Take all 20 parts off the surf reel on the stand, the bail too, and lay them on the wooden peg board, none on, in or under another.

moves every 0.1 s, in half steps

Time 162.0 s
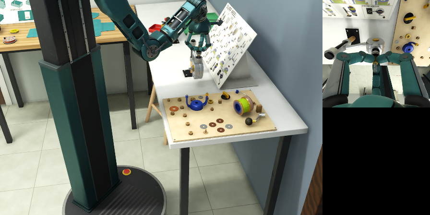C535 R537672608500600500466500406007t500487636i508505636m489506636e481646559

R501426502
R500420500
R499422498
R498438489502498499500
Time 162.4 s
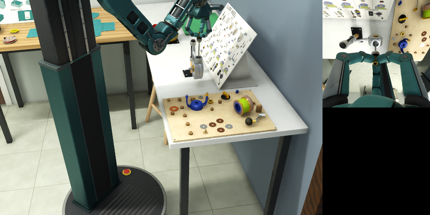C535 R537656608501600500467500406007t500487635i508505636m489506636e487641563

R494458477503498498500
R487486453505496497500
R482510430505496497500
R476530415504496499500
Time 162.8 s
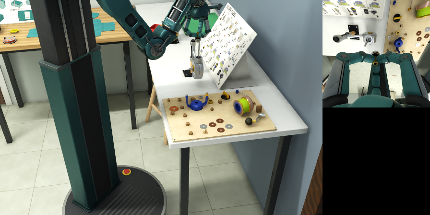C535 R534653599503600503469504405007t500487635i508505636m489506636e486643558

R471540408504494499500
R465550405503494501500
R461558403501494502500
R463562407498494501500
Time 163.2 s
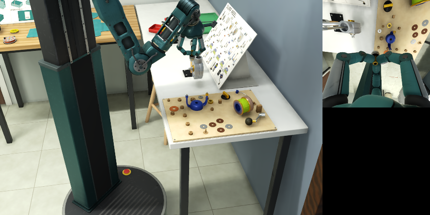C535 R526666576503600506473507404007t500487635i508505636m489506636e473652544

R464562411498494501500
R465562417498496501500
R470560421497498499500
R474558426494498499500
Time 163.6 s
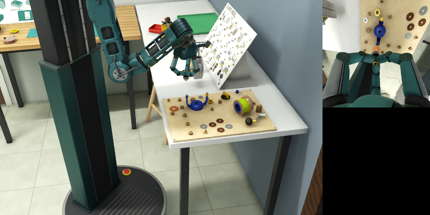C535 R519679558503600506476506403007t500487635i508505636m489506636e458656537

R474556430
R477552434496500501500t500508495i487493490m514493488
R480548439494500502500
R482546445494498502500
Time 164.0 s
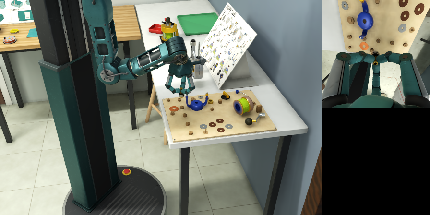C535 R514690544503600502477503403007t500487636i508505636m489506636e448656536

R482546449496498501500
R486544454496498501500
R487542460
R489540469497498502500i486494490m515493488
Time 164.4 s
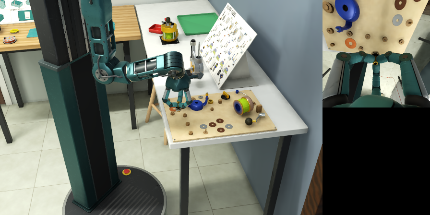C535 R511700535502600501478501402007t500487636i508505636m489506636e445656537

R490540475498498504500i486494490m515493488
R495538482499498503500i486494490m515493488
R497534488i486494490m515493488
R498528494i486494490m515493488
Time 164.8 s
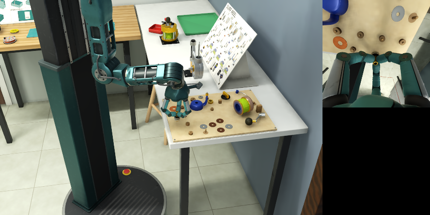C535 R510707531500600500479500402007t500487636i508505636m489506636e445656537

R499526498i486494490m515493488
R498520501i486494490m515493488
R498514501i486494490m515493488
R500508500i486494490m515493488
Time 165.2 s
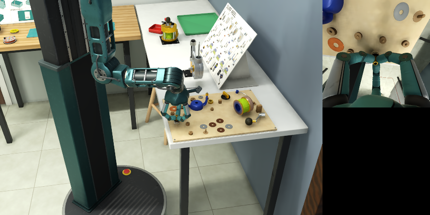C535 R509712531500600500479500402007t500487636i508505636m489506636e444656537

Ri486494490m515493488
Ri486494490m515493488
Ri486494490m515493488
Rt500506496i489495492m512494491
R500498500t500502499i496498498m504498498
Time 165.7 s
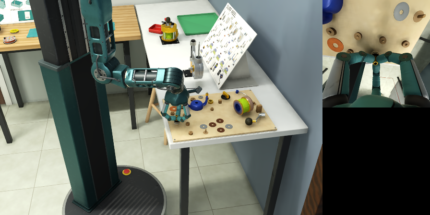C535 R510712531500600500479500402007t500487636i508505636m489506636e444656537

Rt500499500i501500500m499500500
R500498500t500499500
Rt500498500i502501500m498501500
R500498500t500498499i502501499m498501499
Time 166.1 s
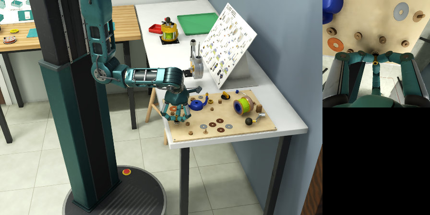C535 R510712531500600500479500402011t500485636i510506637m487507637e444656537

Rt500494499i506504499m495503499
R500504500t500489500i511507500m491505500
R500512500i511507500m491505500
R500514500
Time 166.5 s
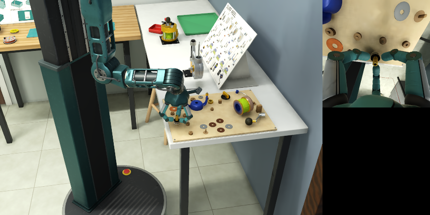C535 R510713531500600500479500402032t500474636i520512636m479512636e444656537

R500514500
R500512500
R500510500
R500506500
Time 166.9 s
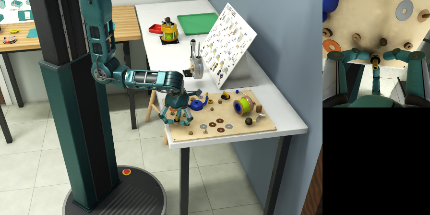C535 R510715531500600500479500402036t500473636i523513636m477513636e444656537

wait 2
R500500500t500503500i498499500m502499500
Rt500506500i496498500m504498500
hold
Rt500504500i496498500m504498500
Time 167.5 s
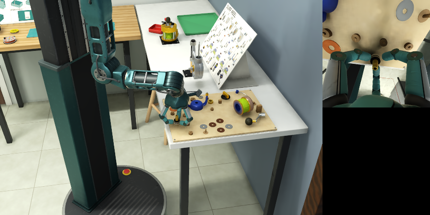C535 R510716531500600500479500402029t500478636i520512636m480511636e444656537

Rt500503500i496498500m504498500
Ri496498500m504498500
Rt500503500i496498500m504498500
Rt500498500i496498500m499500500
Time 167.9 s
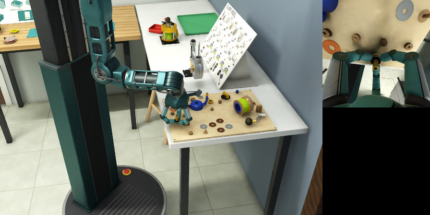C535 R510715531501600500479500402021t500481637i516509637m483510637e444656537

Ri496497500
Rt500502499i498499498m503498498
Rt500505497i496498496m507496496
Rt500505498
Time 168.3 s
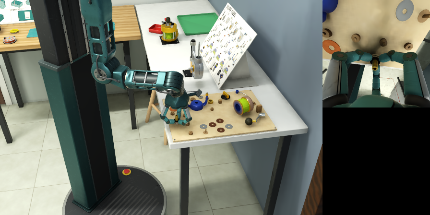C535 R510716531500600500479500402019t500480636i513508635m484509636e444656537

Ri496498497
hold
hold
R500494500i497498498
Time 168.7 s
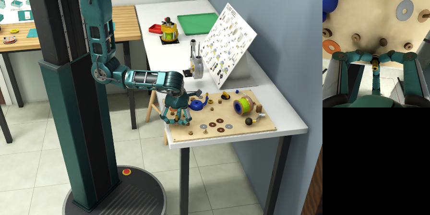C535 R510715531500600500479500402019t500480636i513508635m484509636e444656537

R500486500
R500476500
R500470500
R500468500
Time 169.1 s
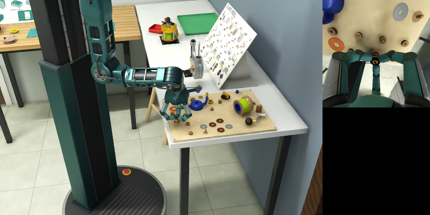C535 R510711531501600500479500402019t500480636i513508635m484509636e444656537

R500466500
R500464500500502500500
R501466497499506498500
R500480483499516498500
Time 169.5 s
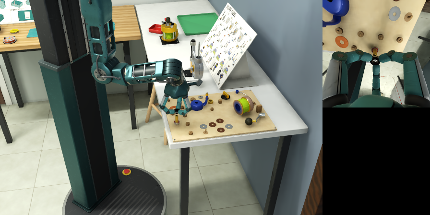C535 R510703531501600500477500403019t500480636i513508635m484509636e444656537

R499494470500524500500
R498510458500528500500
R499522452500528500500
R498528455498526501500t500504497i497498499m507497496
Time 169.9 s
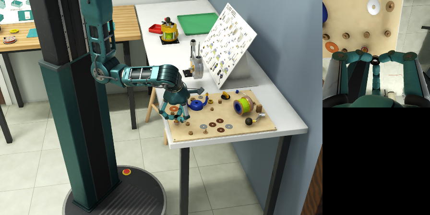C535 R509705523501600500459500409019t500480636i513508635m484509636e444656538

R500526461498524501500
R500528468498522501500m507497496
R499528477500520500500t500504498m507498497
R499528484500516500500m507498496
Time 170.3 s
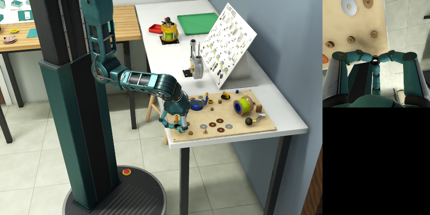C535 R509712515500600500443500418019t500481636i514508636m484509636e444656538

R499530491501510502500m507498496
R501528497m507498496
R500524500m507498496
R500518500m507498496
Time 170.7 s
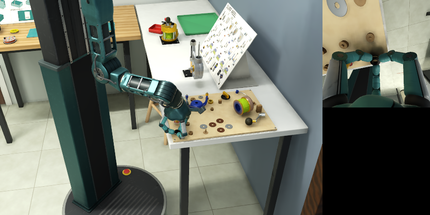C535 R509717514499600500440500420019t500481636i514508636m484509636e445656538

R498514501m507498496
Rm507498496
Rm507498496
Rm507498496
Rm507498496
Rt500503499i498499499m505499498
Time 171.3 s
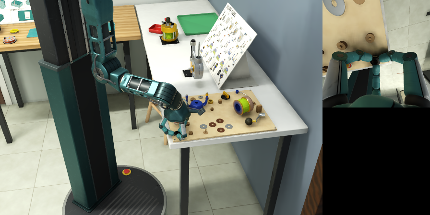C535 R509719514500600500440500420019t500481636i514508636m484509636e445656538

Rt500501499i499499499m502499499
R500496500t500499500i501500500m499500500
R500486500t500499500i501501500
R500478500t500498500i502501500m498501500
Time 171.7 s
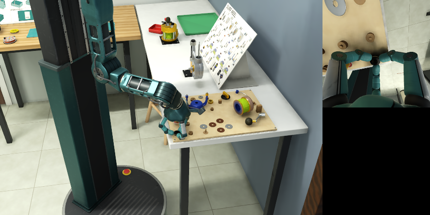C535 R509717514500600500441500420022t500479636i514508636m483510637e444656538

R501468502499496498500t500498500i502501500
R502462506499490498500t500494500i506504500m495503500
R502460518499480498500t500496500i507504500
R503464529500472500500t500497500
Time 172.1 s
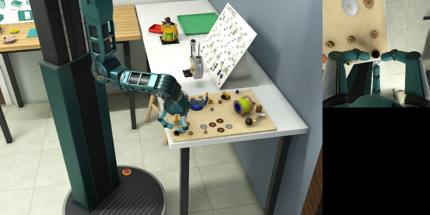C535 R509711516501600499445500417029t500475636i518510636m480512637e444656538

R504472541500468500500
R503480547501468502500
R500488546501470502500
R501494540501474502500
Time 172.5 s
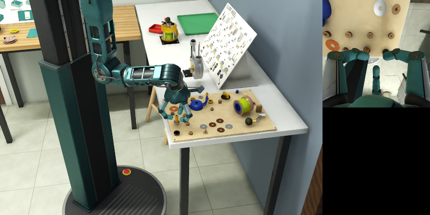C535 R510705526501600499468499405036t500474636i522513636m477513637e445656537

R499500534501480502500
R500502524503484501500
R497502514
hold
